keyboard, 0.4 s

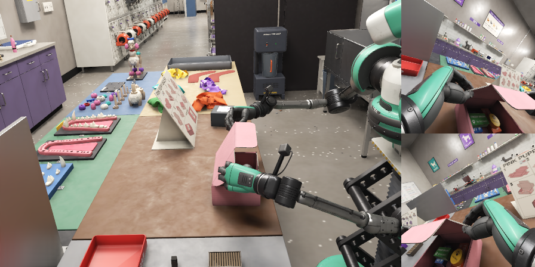R 99 504 1211, -32 32 -89, -93 -28 24, 0, tips 15 36 124, 20 49 123, 5 52 126, -12 53 122, -27 50 110. L 67 508 903, -13 33 94, 96 26 5, 0, tips 14 -39 125, 21 -52 125, 4 -55 125, -13 -58 122, -27 -50 109. Base. Camera 1476, -2 40 92, 100 5 0

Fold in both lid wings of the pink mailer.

R> d4 r3 s9 k3 e8 l4 L> d3 w7 i1 q9 l4 thumb 1 0 0 ring 1 1 0
